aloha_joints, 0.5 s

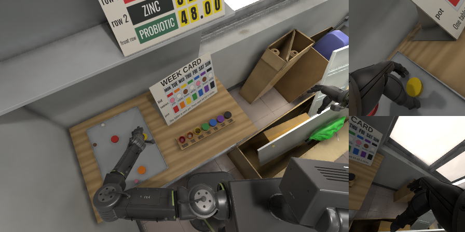R joints 157 81 -129 128 88 -81 45, 419 -314 372, 0 0 -100, 100 0 0, 81, tips 13 -10 103, 18 89 104, 3 90 105, -11 90 102, -24 88 86. L joints 79 92 -115 106 39 -28 62, 417 485 32, 0 0 -100, -97 -22 0, 64, tips 12 0 105, 20 -77 105, 5 -78 105, -9 -34 56, -18 -33 50. Torso joints 736. Base. Camera 122 282 1009, 39 0 -92, -6 -100 -3
[1.374, 1.600, -2.008, 1.843, 0.675, -0.486, 1.080, 0.80, 0.012, 0.000, 0.105, 0.020, -0.077, 0.105, 0.005, -0.078, 0.105, -0.009, -0.034, 0.056, -0.018, -0.033, 0.050, 2.749, 1.414, -2.245, 2.229, 1.544, -1.408, 0.791, 1.00, 0.013, -0.010, 0.103, 0.018, 0.089, 0.104, 0.003, 0.090, 0.105, -0.011, 0.090, 0.102, -0.024, 0.088, 0.086, 0.736, 0.000, 0.000, 0.000]

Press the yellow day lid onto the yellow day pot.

[1.358, 1.578, -2.023, 1.827, 0.627, -0.470, 1.137, 0.61, 0.013, -0.009, 0.105, 0.020, -0.066, 0.105, 0.005, -0.067, 0.105, -0.009, -0.034, 0.055, -0.018, -0.033, 0.050, 2.748, 1.414, -2.245, 2.228, 1.544, -1.407, 0.791, 1.00, 0.013, -0.010, 0.103, 0.018, 0.089, 0.104, 0.003, 0.090, 0.105, -0.011, 0.090, 0.102, -0.024, 0.088, 0.086, 0.736, 0.000, 0.000, 0.000]
